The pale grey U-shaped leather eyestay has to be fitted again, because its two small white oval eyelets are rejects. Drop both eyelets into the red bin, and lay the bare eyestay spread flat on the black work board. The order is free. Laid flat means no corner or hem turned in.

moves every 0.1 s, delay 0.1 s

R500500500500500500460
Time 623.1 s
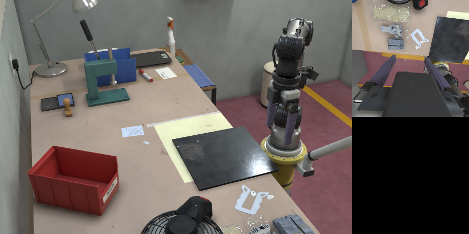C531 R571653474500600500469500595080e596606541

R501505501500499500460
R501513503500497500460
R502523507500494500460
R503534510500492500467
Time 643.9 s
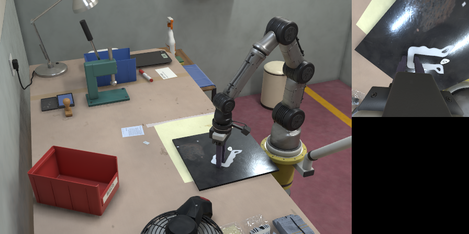C531 R540723530500600500545500590025e586609555

hold
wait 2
R500491500500500500487
R501481500500499500500
R502472497500495500500
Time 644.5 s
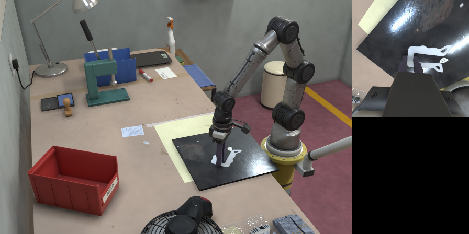C531 R540720530500600500544500590012e587609556

R504469493500491500500
R506479490500486500500
R508492489500482499500
R508499488500481499500
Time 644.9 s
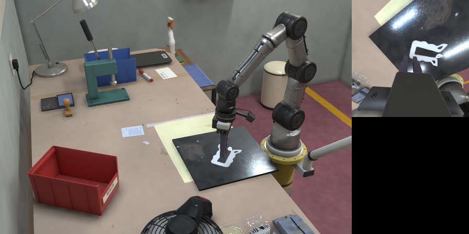C531 R542710527499600500529500596012e594606559

R508501487500481500500
R508501487500481500500
R508500487500481500500
R508500487500482500500
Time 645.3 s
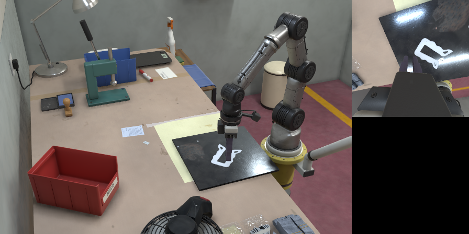C531 R546710521500600500500500600012e594606558

R508500488500482500500
R508500488500481500500
R508500487500481499500
R508500487500481499500
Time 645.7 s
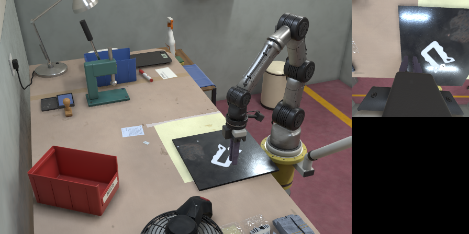C531 R549710516499600501471499596012e594606556

R508500487499481500500
R508500487499481500500
R508500487500481500500
R508500487500482500500
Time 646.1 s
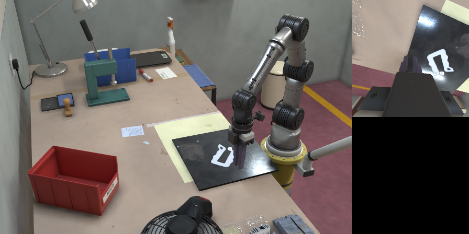C531 R553710510500600500445500583012e594606555

R508500488500482500500
R508500488500481500500
R508500487500481500500
R508500487500481499500
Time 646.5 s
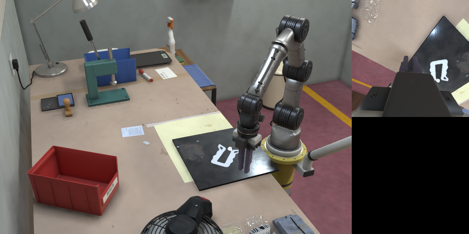C531 R557710504499600500423499564012e594607553

R508500487500481499500
R508501487499481500500
R508503488499482500500
R508507489500483500500
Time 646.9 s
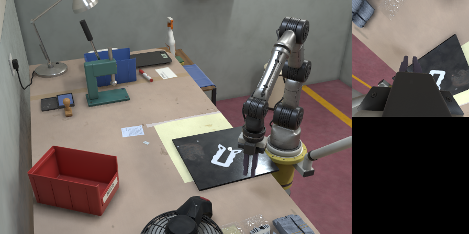C531 R560710499500600500408500539012e594607550

R507511489500484500500
R505512491500487500500
R504510493500490500500
R503506496500494500500
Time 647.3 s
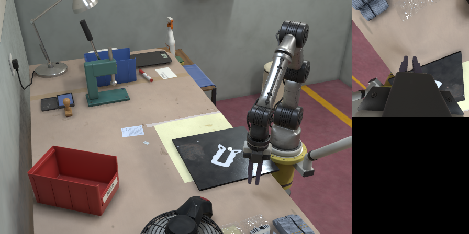C531 R563714495500600500402500518012e593608546

R501503498500497500500
R500502499
hold
hold
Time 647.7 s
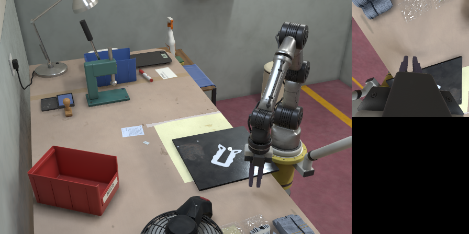C531 R564716494500600500401500513012e592609544

hold
R499500507
R497499516
R494499527
R493499537500499500500
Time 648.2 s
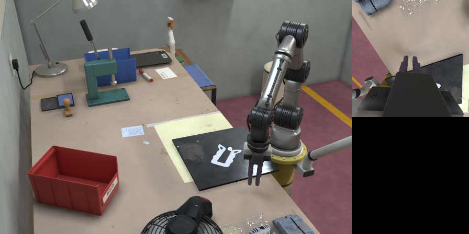C531 R563716497500600500401500514012e593608546

R491499544
R490498547
R490498548
R490498549
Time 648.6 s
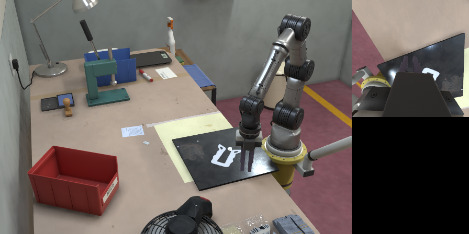C531 R559715515500600500401500513012e597607557

R490498549
R490499548
R490499546
R491498542
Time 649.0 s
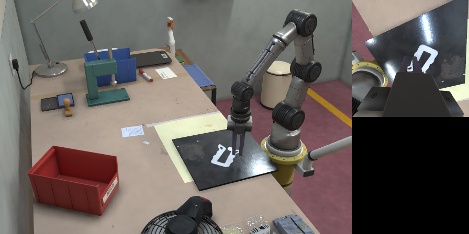C531 R554714536500600499401500513012e604606565

R493498533
R495499523
R497500514501499500500
R498500508
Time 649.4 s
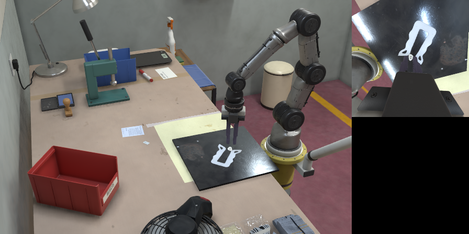C531 R551714551500600499401500513012e606606566

R499500504
hold
hold
hold
R500507501
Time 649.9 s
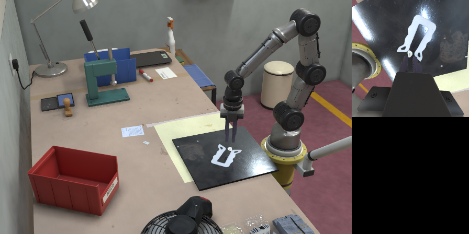C531 R550714553500600500401500512012e606606566

R501514501
R501517500
R500516500
R500513500
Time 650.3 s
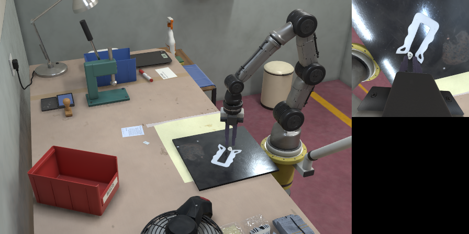C531 R551719553500600500401500512012e603606565

R500508500
hold
hold
R500502500500500500496
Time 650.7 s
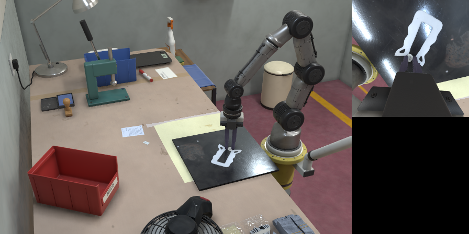C531 R551722553500600500401500512012e600607564

hold
R501502500500500500497
hold
hold
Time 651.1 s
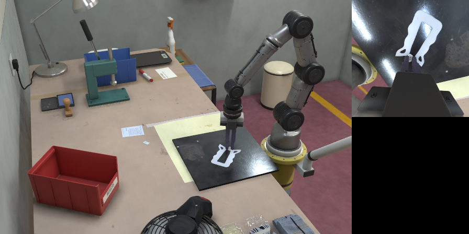C531 R551722553500600500401500512008e600607564

hold
R501495500
R501488500
R500484500
R500484500
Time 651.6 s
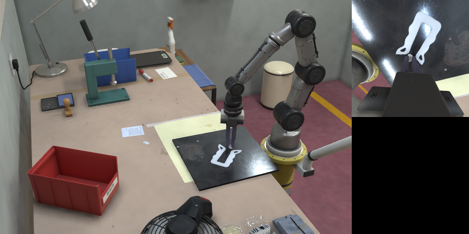C531 R551719553500600500401500512008e602607565

R499488500
R499493500
R500497500
hold
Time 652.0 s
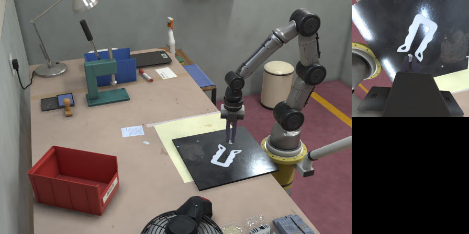C531 R551714553500600500401500512008e606606566

hold
R495493498500501501500
R489485494499502501500
R482476490499504502500
R474468487499505503500
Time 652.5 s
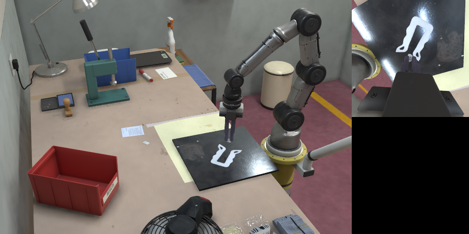C531 R549711552499600499401499513008e607606566

R468465484498506504500
R464466482497507505500
R460469480497508506500
R457474478496509506500
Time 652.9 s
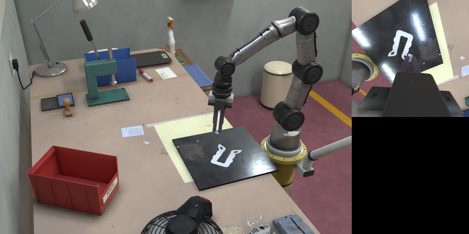C531 R535697545493600497403493523008e604604565

R454481476496509506500
R452486476496509506500
R451492475495509507500
R451496475494510507500
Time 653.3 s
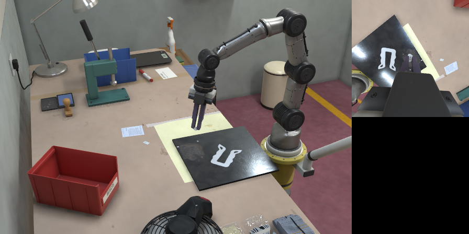C531 R515687534484598493408487536008e592605561

R451497475494510507500
R450498474495509506500
R450498474494509506500
R451499475494509507500
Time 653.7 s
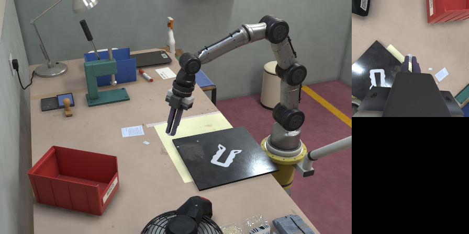C531 R493686523473596489416482551008e577609555

R450498475494509507500
R450498475493509506500
R451498475493509506500
R451498474493509506500
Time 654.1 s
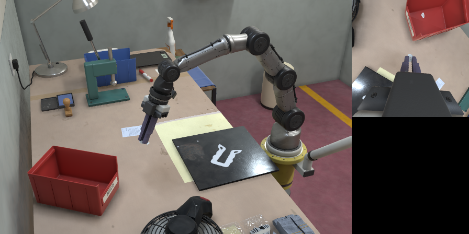C531 R472685511463592484425481564008e562616548

R450499475492509506500
R451501476492508506500
R454508477493508506500
R458516479493508505500
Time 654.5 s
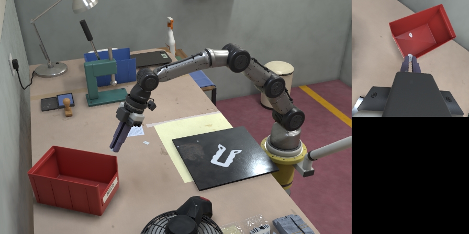C531 R450685500454586480436483575008e546628541

R464525483493507505500
R470530486494505504500
R478528490495504503500
R485522494496503503500
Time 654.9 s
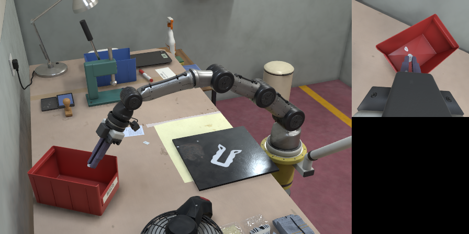C531 R434695492446581477445487583008e535642535

R491514496498502502500
R495508498499501501500
R498503499
R500501500
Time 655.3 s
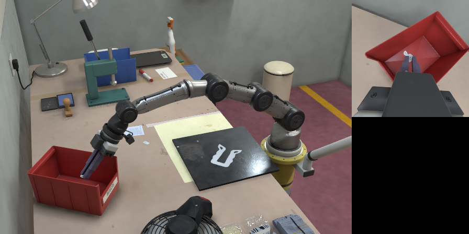C531 R429702490443579476448489585008e532648534

hold
hold
R500500500500500500517
hold
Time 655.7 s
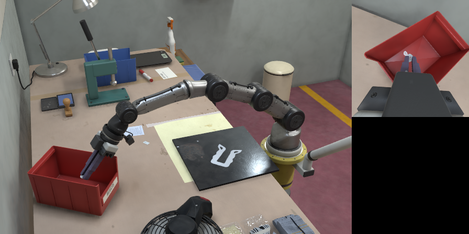C531 R429702490443579476448489585008e532648534

hold
hold
hold
hold
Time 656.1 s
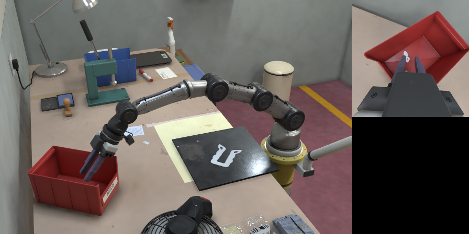C531 R429702490443579476448489585025e532648534

hold
hold
hold
hold
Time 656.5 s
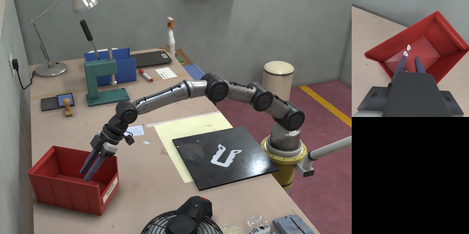C531 R429702490443579476448489585025e532648534

R503494501500500500535
R507486503
R512477505
R516471507
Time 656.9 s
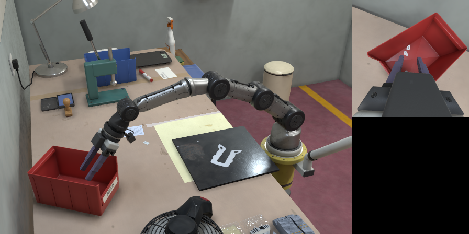C531 R431699490443579476448489585045e533645534

R522467509501500498500
R527468511502500496500
R530474512502500495500
R531481513502500494500
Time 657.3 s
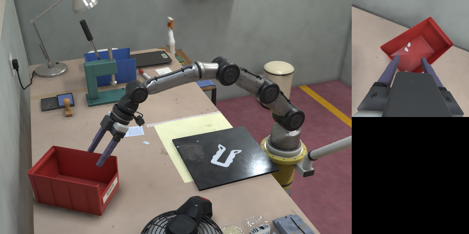C531 R440686494445580477448489585060e541633538

R526488511502500494500
R519493508502500495500
R512497505502500496500
R507498503
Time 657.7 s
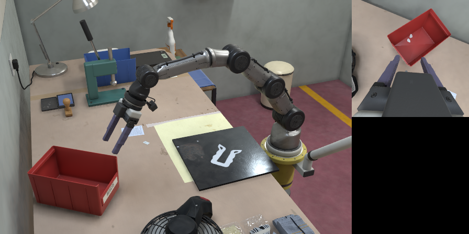C531 R451680499452585479447491585060e549626541

R503499501
hold
hold
hold
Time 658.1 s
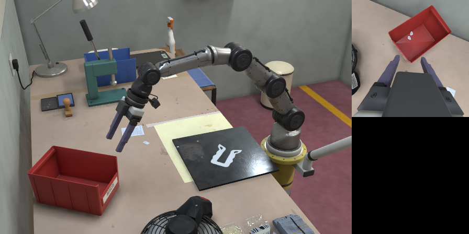C531 R453679500453586480447491584060e549625542

hold
hold
hold
hold
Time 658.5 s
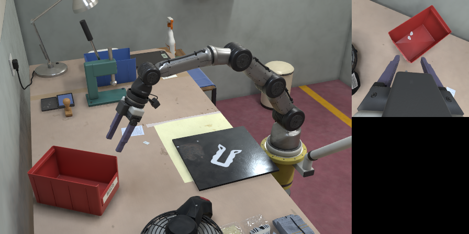C531 R453679500453586480447491584060e549625542

hold
hold
hold
hold
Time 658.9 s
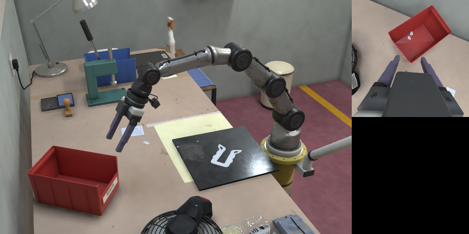C531 R453679500453586480447491584060e549625541

done
